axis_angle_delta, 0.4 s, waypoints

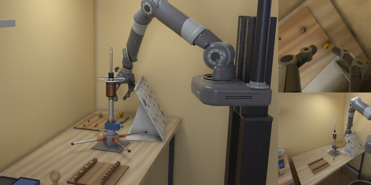R 473 -535 135, 17 -30 -94, -86 -51 0, 38, tips 0 -32 176, 30 125 157, 0 29 178, -30 123 159. Base. Camera 543 1617 656, -8 -97 -22, -100 8 2

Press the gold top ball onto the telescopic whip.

position: -0.8 -0.4 -5.2; rotation: -0.59 -0.43 0.68 1.0; gripper: 3.7; thumb: 0.0 0.0 0.0; index: 0.0 0.0 0.0; middle: 0.0 0.0 0.0; ring: 0.0 0.2 -0.2
base: 0.0 0.0 0.0
